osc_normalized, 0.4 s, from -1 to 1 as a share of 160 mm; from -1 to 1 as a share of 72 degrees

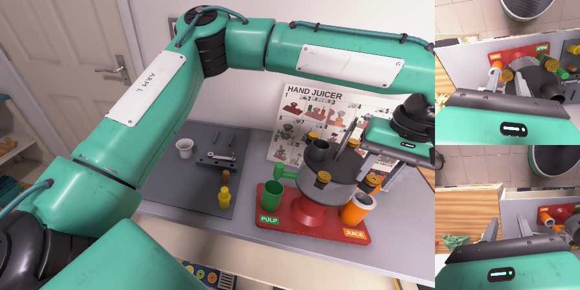R 545 -391 361, 0 0 -100, -50 87 0, 43. L 522 -54 255, 0 0 -100, -8 100 0, 35. Base. Head 36 40. Camera 124 48 565, 62 45 -64, 59 -81 0

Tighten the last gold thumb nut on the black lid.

[0.000, 0.000, 0.000, 0.000, 0.000, 0.000, 0.23, 0.003, 0.004, 0.002, -0.003, 0.001, 0.654, 0.37, 0.000, 0.000, 0.000, 0.000, 0.000]
